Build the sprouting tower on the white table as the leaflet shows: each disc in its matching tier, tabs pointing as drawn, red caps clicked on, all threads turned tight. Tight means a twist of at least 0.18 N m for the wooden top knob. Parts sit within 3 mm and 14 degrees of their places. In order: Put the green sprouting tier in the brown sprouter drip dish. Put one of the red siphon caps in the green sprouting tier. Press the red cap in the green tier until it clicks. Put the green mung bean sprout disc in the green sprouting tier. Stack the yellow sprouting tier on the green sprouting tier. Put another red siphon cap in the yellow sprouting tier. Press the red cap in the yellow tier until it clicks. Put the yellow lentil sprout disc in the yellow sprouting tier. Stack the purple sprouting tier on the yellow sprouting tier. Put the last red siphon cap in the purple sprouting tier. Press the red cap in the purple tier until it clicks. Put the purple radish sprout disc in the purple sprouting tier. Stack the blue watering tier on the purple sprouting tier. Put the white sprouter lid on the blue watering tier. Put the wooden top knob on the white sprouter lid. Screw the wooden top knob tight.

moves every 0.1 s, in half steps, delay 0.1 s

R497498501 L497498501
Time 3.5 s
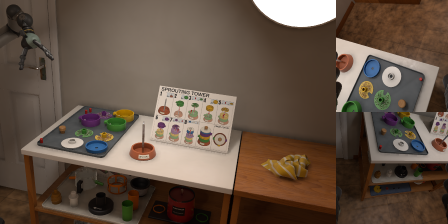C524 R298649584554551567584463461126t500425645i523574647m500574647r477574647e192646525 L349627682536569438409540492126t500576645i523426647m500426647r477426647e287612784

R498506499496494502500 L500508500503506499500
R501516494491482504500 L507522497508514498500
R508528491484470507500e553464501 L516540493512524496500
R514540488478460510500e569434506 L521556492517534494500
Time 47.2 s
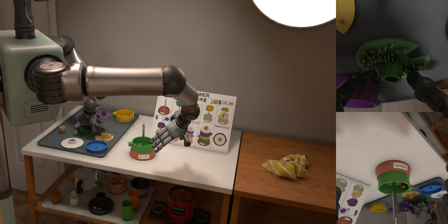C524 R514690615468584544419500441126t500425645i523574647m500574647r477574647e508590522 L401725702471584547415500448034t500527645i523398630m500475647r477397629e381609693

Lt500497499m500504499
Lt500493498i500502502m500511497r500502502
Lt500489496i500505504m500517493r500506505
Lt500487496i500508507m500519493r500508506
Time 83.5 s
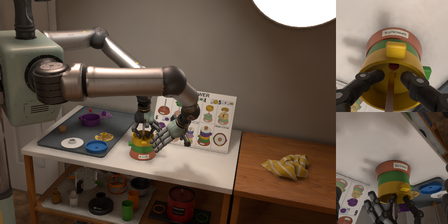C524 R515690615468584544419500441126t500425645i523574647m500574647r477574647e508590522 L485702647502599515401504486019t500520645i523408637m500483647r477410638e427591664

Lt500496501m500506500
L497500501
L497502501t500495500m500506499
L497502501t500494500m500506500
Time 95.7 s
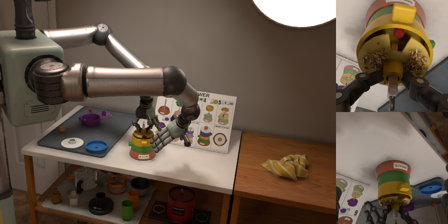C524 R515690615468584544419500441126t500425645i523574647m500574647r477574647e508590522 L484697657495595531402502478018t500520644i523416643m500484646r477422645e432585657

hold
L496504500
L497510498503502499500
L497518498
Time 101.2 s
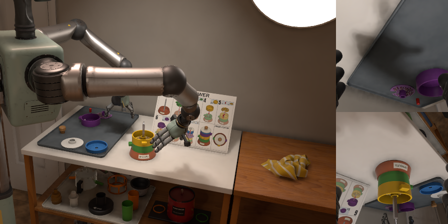C524 R514690615468584544419500441126t500425645i523574647m500574647r477574647e508590522 L447700704491593537403501475121t500570645i523431646m500431647r477431646e398588688

L404508566503498502500e407522535
L399508563e400522531
L397508559503498502500
L399508556504496500500e402522516
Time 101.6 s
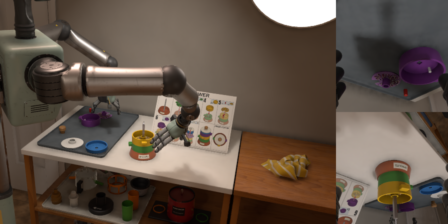C524 R514690615468584544419500441126t500425645i523574647m500574647r477574647e508590522 L426702719490592539403500474121t500570645i523431646m500431647r477431646e377591696

L406514551
L419524542502498501500
L447530526e458526500
L474530512502500501500
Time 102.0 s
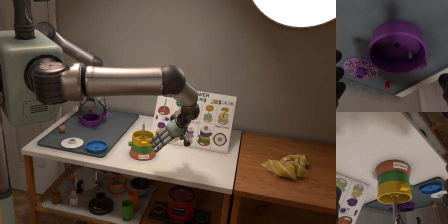C524 R514690615468584544419500441126t500425645i523574647m500574647r477574647e508590522 L407707730488591540404500472121t500570645i523431646m500431647r477431646e357595698

L491520504
hold
hold
L498496496
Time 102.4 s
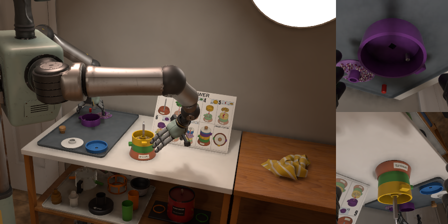C524 R514690615468584544419500441126t500425645i523574647m500574647r477574647e508590522 L405711731488591540404500472121t500570645i523431646m500431647r477431646e355598698

hold
hold
L502496497
hold
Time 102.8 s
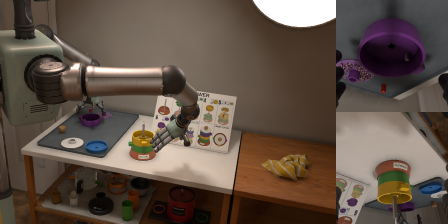C524 R514690615468584544419500441126t500425645i523574647m500574647r477574647e508590522 L405710731488591540404500472121t500570645i523431646m500431647r477431646e355598698

L500496496
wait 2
L499498497
L498504503
L496516514
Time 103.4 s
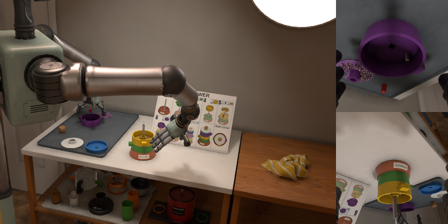C524 R514690615468584544419500441126t500425645i523574647m500574647r477574647e508590522 L405710731488591540404500472121t500570645i523431646m500431647r477431646e355598698

L494528518
L495534513
L496532507
L499532502
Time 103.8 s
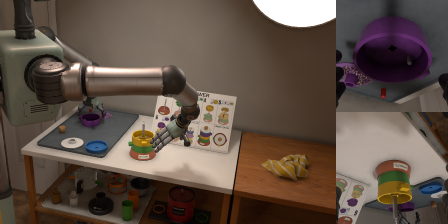C524 R514690615468584544419500441126t500425645i523574647m500574647r477574647e508590522 L404716734488591540404500472121t500570645i523431646m500431647r477431646e357601698

L499530497
L499526495
L499518497
hold
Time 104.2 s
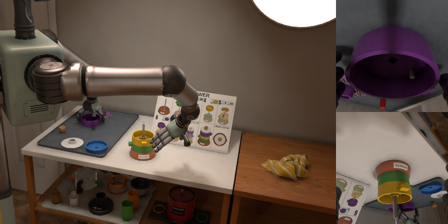C524 R514690615468584544419500441126t500425645i523574647m500574647r477574647e508590522 L404723735488591540404500472121t500570645i523431646m500431647r477431646e359605697

hold
hold
Lt500496500i500504500m500503500r500504500
Lt500493500i500508500m500507500r500507500
Lt500490500i500510500m500510500r500510500
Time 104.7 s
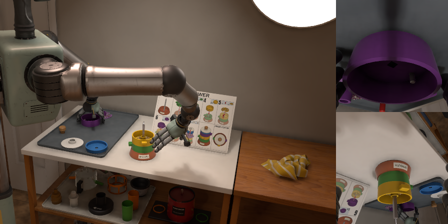C524 R514690615468584544419500441126t500425645i523574647m500574647r477574647e508590522 L404724734488591540404500472118t500568645i523433647m500433647r477434647e360605697

Lt500491500i500505500m500510500r500505500
Li500505500m500504500r500505500
Lt500502501i500501501m500501501r500501501
Lt500495502i500505501m500505501r500504501
Lt500488503i500507501m500510502r500507501
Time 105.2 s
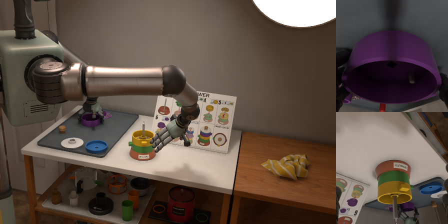C524 R514690615468584544419500441126t500425645i523574647m500574647r477574647e508590522 L404724735488591540404500472107t500563645i523441647m500438647r477441647e360605697

L499486497t500485502i500508501r500508501
L499464497t500483501i500510500m500512501r500510500
L502442497500502500500e486472503
L506426490500508500500m500512501e479464504
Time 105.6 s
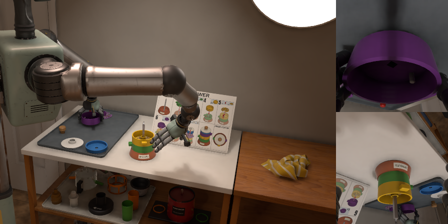C524 R514690615468584544419500441126t500425645i523574647m500574647r477574647e508590522 L404720735488591540404500472104t500562646i523443647m500440647r477444647e358604697

L520428475500524500500i500509501e477470500
L539442454500546500500r500508501e475476499
L552456440500560500500e478482498
L556466438500564500500e481486500
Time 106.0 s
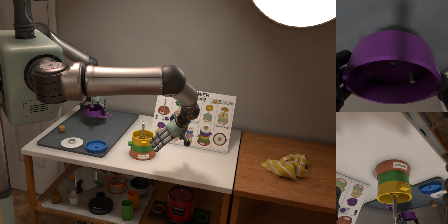C524 R514690615468584544419500441126t500425645i523574647m500574647r477574647e508590522 L411706728499591542400500497104t500562645i523443647m500440647r477444647e351597698

L559468437500568500500
L556468438500568500500
L558466439500566500500
L559468437500566500500
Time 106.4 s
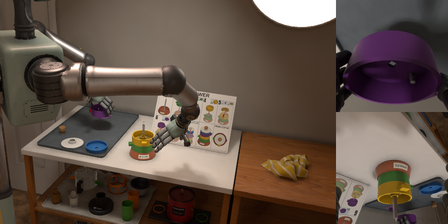C524 R514690615468584544419500441126t500425645i523574647m500574647r477574647e508590522 L424699715519591538411500545104t500562645i523443647m500440647r477444647e346594697

L560468438500568500500
L560468438500568500500e512484503
L559468440500568500500
L559466440500568500500
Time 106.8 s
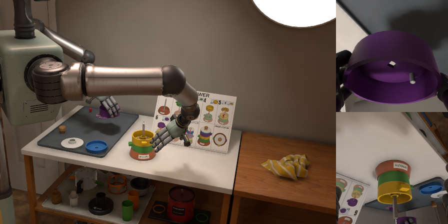C524 R514690615468584544419500441126t500425645i523574647m500574647r477574647e508590522 L437693702535591524444500583104t500562645i523443647m500440647r477444647e346592697

L557466441498566499500
L560466438498568499500
L562468439500568500500
L562468439500568500500e563478500
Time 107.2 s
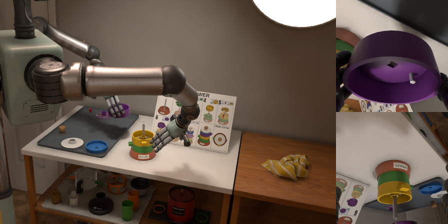C524 R514690615468584544419500441126t500425645i523574647m500574647r477574647e508590522 L451686689542591504492500600104t500562645i523443647m500440647r477444647e351589698

L561468441500566500500e572472496
L561466441500566500500
L562466439500568500500
L560468438500568500500
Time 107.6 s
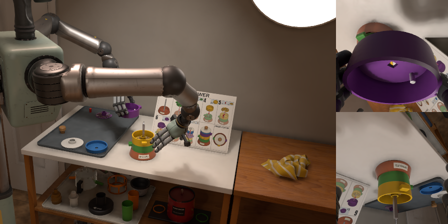C524 R514690615468584544419500441126t500425645i523574647m500574647r477574647e508590522 L464679676539591483541500591104t500562645i523443647m500440647r477444647e365584697

L563474437500558500500
L567484435500544500500
L557496441500528500500e587494471
L541502455500514500500e563498477
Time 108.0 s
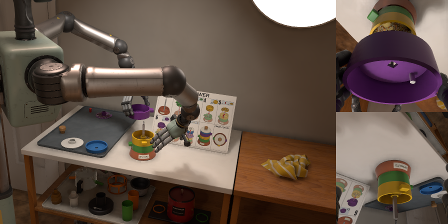C524 R514690615468584544419500441126t500425645i523574647m500574647r477574647e508590522 L478676662529591469573500568104t500562645i523443647m500440647r477444647e384580693

L523502474e537502485
L507502488
hold
hold
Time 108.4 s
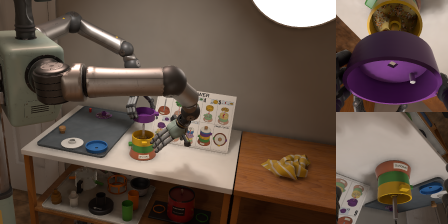C524 R514690615468584544419500441126t500425645i523574647m500574647r477574647e508590522 L483676657528591468575500566104t500562645i523443647m500440647r477444647e392580690

L498498499
hold
L498500499
L501512498500498500500
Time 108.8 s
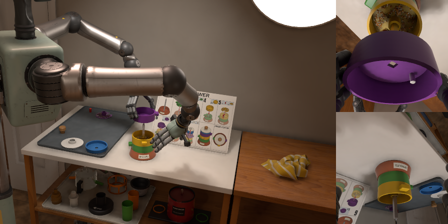C524 R514690615468584544419500441126t500425645i523574647m500574647r477574647e508590522 L483676657528591468575500566104t500562645i523443647m500440647r477444647e392580690

L503524499500494500500
L501528498
L498524499
L498526499
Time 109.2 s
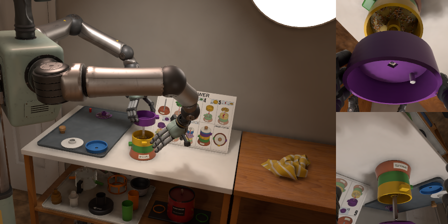C524 R514690615468584544419500441126t500425645i523574647m500574647r477574647e508590522 L483682657528591469574500568104t500562645i523443647m500440647r477444647e394583690

L498526499
L497534498
L498544499
L498550499
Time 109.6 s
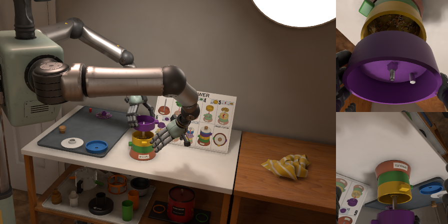C524 R514690615468584544419500441126t500425645i523574647m500574647r477574647e508590522 L483689657528591469574500568104t500562645i523443647m500440647r477444647e395587690

L498548499
L497538498
L497524498
L498510499
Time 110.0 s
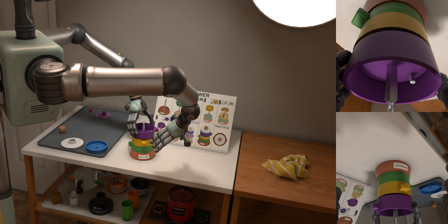C524 R514690615468584544419500441126t500425645i523574647m500574647r477574647e508590522 L483698657528591469574500568104t500562645i523443647m500440647r477444647e397593689

hold
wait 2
Lt500486502i500505501m500510501r500504501
Lt500493503i500492500m500504502r500496500
Lt500501503i500476496m500495502r500476496
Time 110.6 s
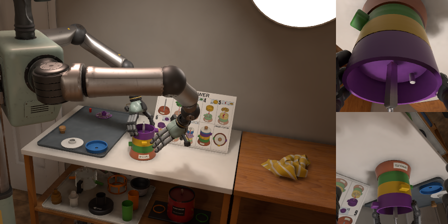C524 R514690615468584544419500441126t500425645i523574647m500574647r477574647e508590522 L483699657529591469574500568104t500562645i523443647m500440647r477443647e397594689

Lt500510501i500459485m500490501r500459485
Lt500514498i500466486m500493500r500464486
Lt500511498i500478487m500492499r500476486
Lt500507498i500490492m500495499r500489492
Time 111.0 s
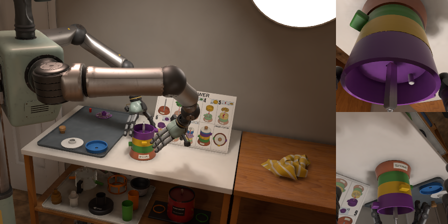C524 R514690615468584544419500441126t500425645i523574647m500574647r477574647e508590522 L483699657529591469574500568122t500571646i523404635m500431648r477404635e397594689

hold
Lr500496496
L497488501t500497500m500503500r500498498
L495472501t500493500m500507500e499480502
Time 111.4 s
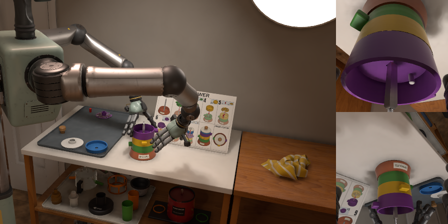C524 R514690615468584544419500441126t500425645i523574647m500574647r477574647e508590522 L483699657529591469574500568126t500576645i523399631m500426647r477399630e397594689

L489454507t500490500m500510500
L480440518t500489500m500511500
L465446535500498500500t500490499m500511499
L449462554500492500500t500492499m500511499
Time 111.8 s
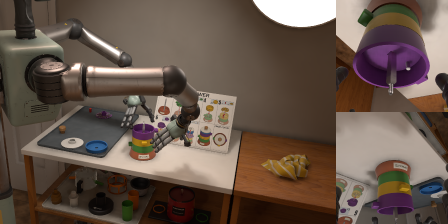C524 R514690615468584544419500441126t500425645i523574647m500574647r477574647e508589522 L480689661529591469573500568108t500564645i523399630m500438647r477400631e393588691

L438484568500486500500t500494500m500510500
L437500574500478500500t500494500m500510500
L439510575501472503500t500494500m500511500e437506516
L441514572501470503500t500492500m500512500e442504512
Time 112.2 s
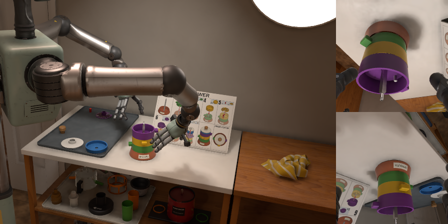C524 R514690615468584544419500441126t500425645i523574647m500574647r477574647e508590522 L468687676533591473564500577089t500557645i523399630m500451647r477400631e378586696

L441516572502470501500t500491500m500512500e444506508
L439518571502470501500t500491500m500512500e442510507
L441516572501468503500t500491500m500512500e443524506
L440518573501468503500t500491500m500512500e444528504
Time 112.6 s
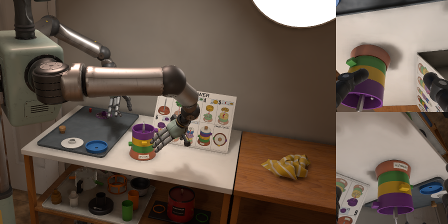C524 R514690615468584544419500441126t500425645i523574647m500574647r477574647e508590522 L455690692537591482544500590066t500549645i523399630m500464647r477400631e363587698

L440518573502468501500t500491500m500512500
L439518575502468501500t500491500m500507500
L442516573501468503500t500490500m500505500
L442516573501468503500t500489500m500504500
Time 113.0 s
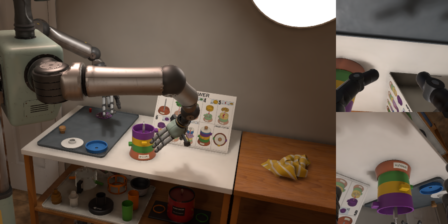C524 R514690615468584544419500441126t500425645i523574647m500574647r477574647e508590522 L442695709539592491522500598045t500539645i523399630m500476647r477400631e350592698

L441516572501468503500t500488500
L441516572502468501500t500488500
L441516575502468501500t500497499i500499499m500505499
L441516572501468503500t500491497i500501501m500514495r500500499
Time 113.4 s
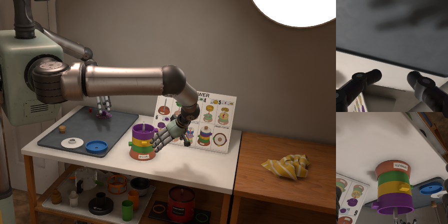C524 R514690615468584544419500441126t500425645i523574647m500574647r477574647e508590522 L430699726538592501498500600030t500527645i523399630m500479647r477400631e342594697

L444514571501468503500t500497499i500499499m500499500r500498498
L442516573501468503500t500497500m500501500e500502500
L442516573502470501500t500499501i500498498m500492502r500497498
L442514573502470501500t500499501i500497498m500496501
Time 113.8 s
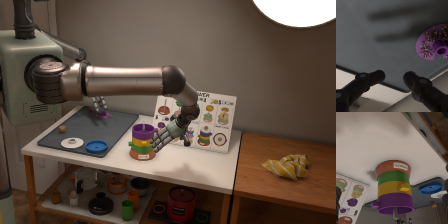C524 R514690615468584544419500441126t500425645i523574647m500574647r477574647e508590522 L417703743535593509474500597022t500523644i523400631m500484645r477401633e339596696

L441514572499468502500r500496496
L442514573499468502500i500498498r500497498
L442516573501468503500
L444516571501468503500
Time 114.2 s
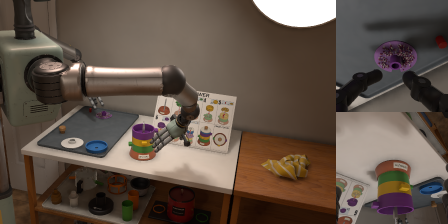C524 R514690615468584544419500441126t500425645i523574647m500574647r477574647e508590522 L404707759531594516452501588024t500522645i523398629m500480646r477397629e340598696

L448520567502470501500
L457528556502476501500
L470532535502484501500
L484530516502492501500
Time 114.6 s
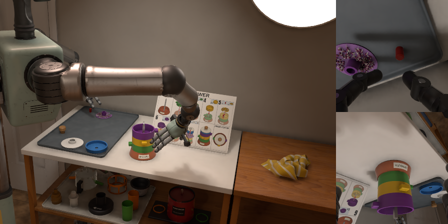C524 R514690615468584544419500441126t500425645i523574647m500574647r477574647e508590522 L394713773527594522436500577024t500522645i523397629m500480646r477398630e346603697

L492520505
hold
hold
L499496497
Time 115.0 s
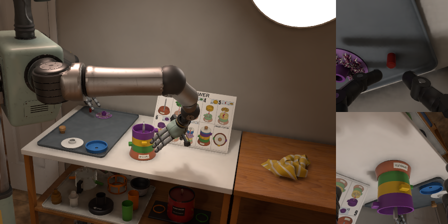C524 R514690615468584544419500441126t500425645i523574647m500574647r477574647e508590522 L392717774526594523434500575024t500522645i523397629m500480646r477399630e350607697

hold
L504506500
L513522505
L515530506
L510530503
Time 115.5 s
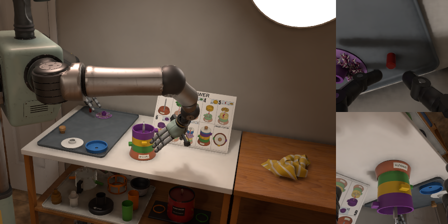C524 R514690615468584544419500441126t500425645i523574647m500574647r477574647e508590522 L394719775526594523434500575024t500522645i523397629m500480646r477399630e353610696

L503522499
hold
L499498495
hold
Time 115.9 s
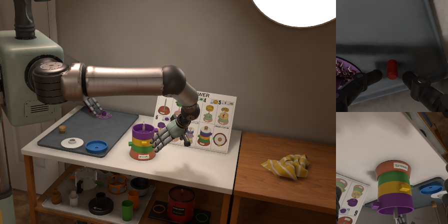C524 R514690615468584544419500441126t500425645i523574647m500574647r477574647e508590522 L395725776526594522434500575024t500522645i523397629m500480646r477399630e358615695

hold
hold
Lt500498500m500501500
Lt500495500m500504500
Lt500495500
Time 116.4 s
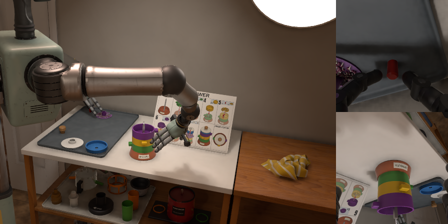C524 R514690615468584544419500441126t500425645i523574647m500574647r477574647e508590522 L395725776526594523434500575024t500522645i523397629m500480646r477399630e358615695

Lt500495500m500504500
Lt500495500m500504500
Lt500499500m500501500
Lt500496498i500503503m500506498r500501500
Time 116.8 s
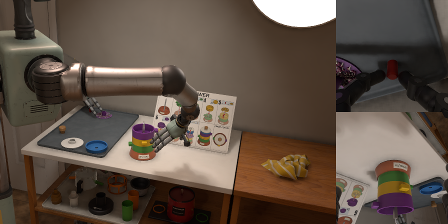C524 R514690615468584544419500441126t500425645i523574647m500574647r477574647e508590522 L395725776526594523434500575014t500517645i523397629m500485646r477399630e358615695

Lt500494498i500506505m500510497r500505504
Lt500495498i500506505m500508497r500507506
L499490497t500496499i500506505m500505499
L499482497i500506505r500502501
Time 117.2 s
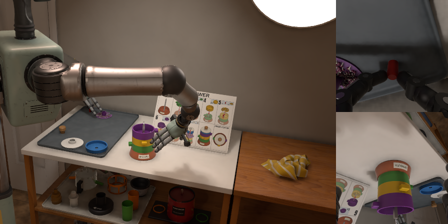C524 R514690615468584544419500441126t500425645i523574647m500574647r477574647e508590522 L395725776526594523434500575010t500515644i523402633m500487646r477405636e358615695

L499468495i500506505m500505498
L504456489t500496499i500504503m500507498r500501500
L519442472500502500500r500504503e472446509
L538440448498506499500t500495499r500506504e465442505
